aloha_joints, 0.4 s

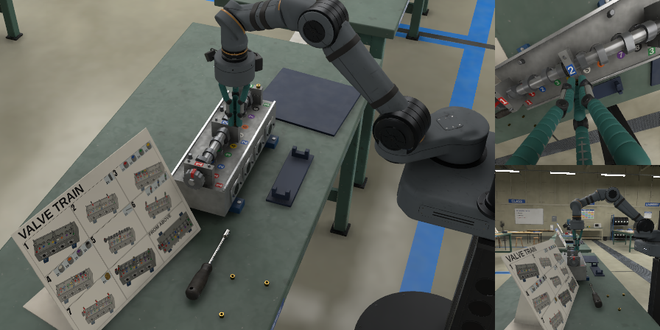R joints -40 50 40 74 -22 78 130, 613 23 173, 0 0 -100, 31 -95 0, 8. Torso joints 756. Base. Camera 58 1404 1320, 27 -70 -66, -93 -36 1
[-0.693, 0.867, 0.699, 1.290, -0.388, 1.363, 2.267, 0.07, 0.756, 0.000, 0.000, 0.000]

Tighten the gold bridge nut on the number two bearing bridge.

[-0.697, 0.874, 0.697, 1.294, -0.386, 1.359, 2.279, 0.19, 0.756, 0.000, 0.000, 0.000]
